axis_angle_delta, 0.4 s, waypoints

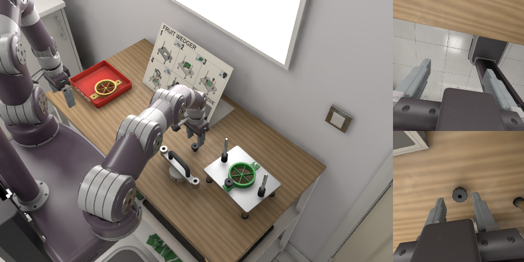R 544 20 970, 0 0 -100, -1 -100 0, 48. L 239 399 1155, 0 1 -100, 0 -100 -1, 94. Base. Camera -87 -612 2129, 44 44 -78, 71 -70 0

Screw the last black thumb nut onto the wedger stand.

right position: -0.5 -0.3 -3.8; rotation: 0.29 -0.39 -0.87 0.4
left position: 0.0 0.0 0.0
base: 0.0 0.0 0.0
